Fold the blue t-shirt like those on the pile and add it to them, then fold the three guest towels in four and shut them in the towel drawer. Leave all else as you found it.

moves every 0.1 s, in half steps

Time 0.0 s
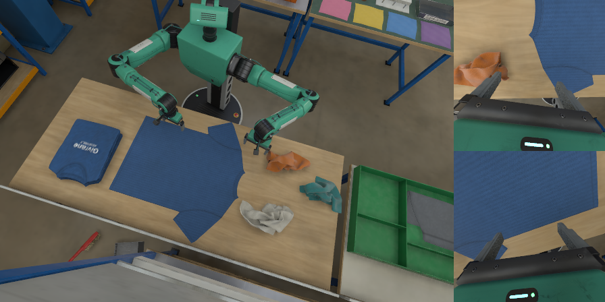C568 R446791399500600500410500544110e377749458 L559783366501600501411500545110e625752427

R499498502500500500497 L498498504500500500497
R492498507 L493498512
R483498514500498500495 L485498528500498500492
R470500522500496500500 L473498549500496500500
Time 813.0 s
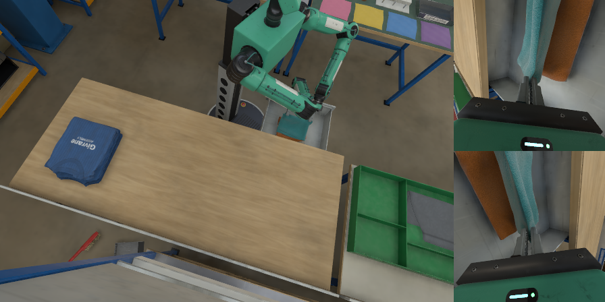C568 R627839455482572433482431430007e620751414 L664840447482572433518569570003e699749557

R503522520504500497500 L505522521504500497500
R504522518505500498500e490530506 L505522521504500497500
R502524517505500498500e482540499 L503524520505498498500
R500526516505500498500e485534503 L503526520505498498500
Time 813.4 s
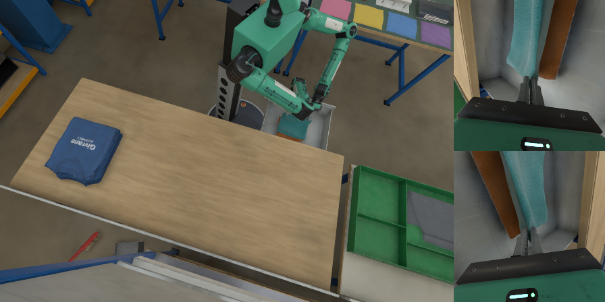C568 R628844459483574435481433428007e618758416 L665846452483575436518567572003e698750558

R501526514506500497500 L504526518506500497500
R501528514506500497500 L504528518506500497500
R502526513508500498500 L502526513508500498500
R501524512508498498500e486524497 L501524512508500498500
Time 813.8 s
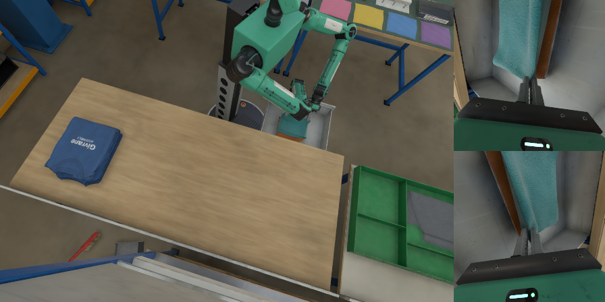C568 R629850462484578439480437425007e616762418 L666852455484578439520563575003e698751558

R500520509507500499500e482528495 L501518507
R498514504505500498500e485524494 L499514506505500498500
R499506502
R497502501
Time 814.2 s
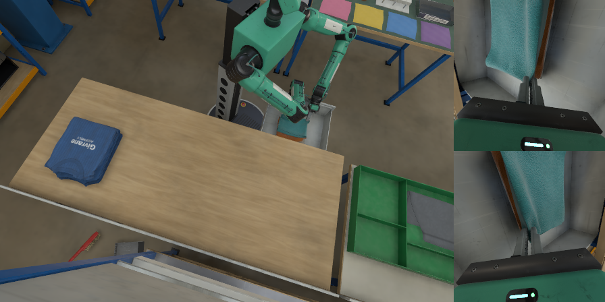C568 R629853463485579441480439423007e613767417 L666855456485580442520560577003e698751556

L498498499
hold
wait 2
R500498504503500499500 L499500502503500499500
R500500509505500498500 L498500504505500498500
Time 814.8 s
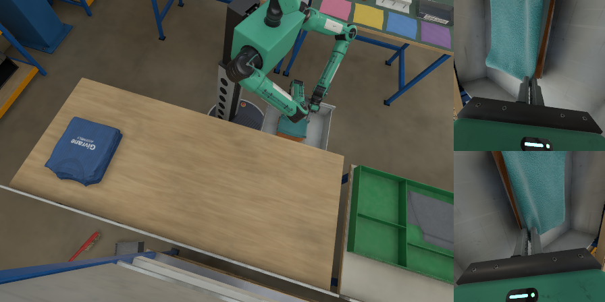C568 R629853463485580441480439423007e613767417 L666855456484580442520560577003e698751556

R501502512505500498500 L498500504
R499502511504500500507 L498500504504500497510
R499498506503500499500 L499498502
R499496502501500498510 L497496501503500499513
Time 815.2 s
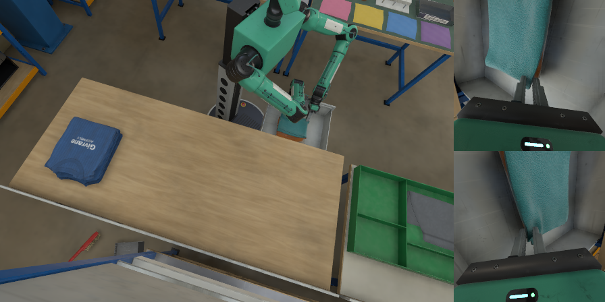C568 R629854465485582444480442421014e613767417 L667855457485581444521558579013e699750555

R498494499 L497494501
R497492501 L497492501
R501486507503500499500 L499486506503500499500
R501480514505500498504 L501480514505500498505
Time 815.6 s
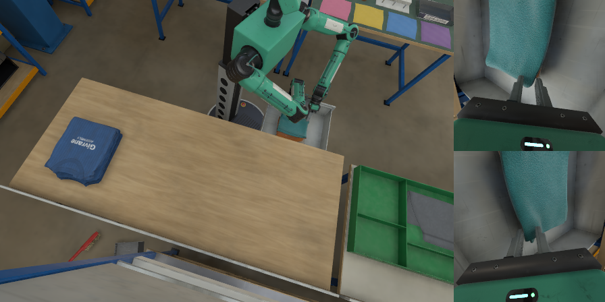C568 R630852466486582445479443420024e613766417 L667854458485582445521557580023e699749555

R502472517511500497500 L502472517510500499500
R501464514514500496503 L501462514514500496503
R497456505515500497500 L501454503516500495500
R495452497518500496503 L501450494516500495500
